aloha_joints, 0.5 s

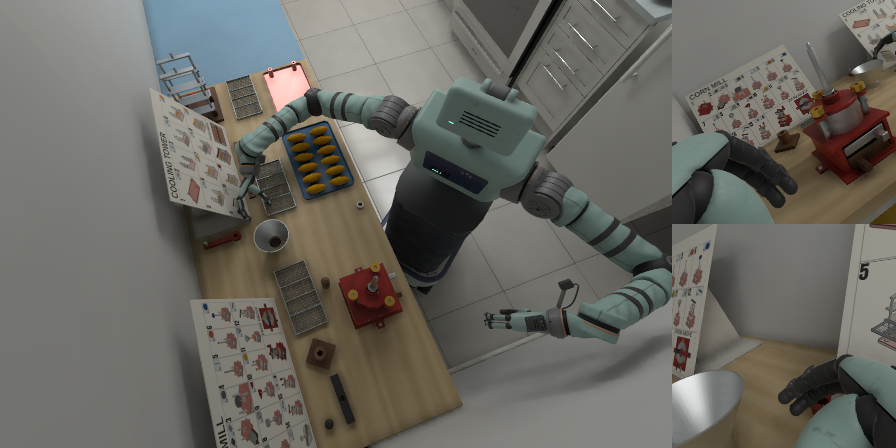R joints 1 70 21 91 132 -57 31, 513 -465 71, 24 80 -55, 96 -29 0, 66, tips 13 0 104, 18 78 105, 3 79 105. L joints 16 88 18 119 140 -69 15, 440 268 180, -6 -42 -91, -75 62 -24, 33, tips 13 -16 104, 18 -62 105, 3 -62 105. Torso joints 148. Base. Camera 743 22 1047, -31 -24 -92, -55 83 -3
[0.283, 1.528, 0.314, 2.072, 2.451, -1.207, 0.260, 0.41, 0.013, -0.016, 0.104, 0.018, -0.062, 0.105, 0.003, -0.062, 0.105, 0.024, 1.226, 0.371, 1.585, 2.304, -0.992, 0.533, 0.82, 0.013, 0.000, 0.104, 0.018, 0.078, 0.105, 0.003, 0.079, 0.105, 0.148, 0.000, 0.000, 0.000]

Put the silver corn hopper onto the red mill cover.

[0.282, 1.528, 0.315, 2.073, 2.451, -1.208, 0.260, 0.41, 0.013, -0.016, 0.104, 0.018, -0.062, 0.105, 0.003, -0.062, 0.105, 0.064, 1.157, 0.287, 1.609, 2.190, -0.844, 0.559, 0.82, 0.012, 0.000, 0.105, 0.018, 0.078, 0.105, 0.004, 0.079, 0.105, 0.148, 0.000, 0.000, 0.000]
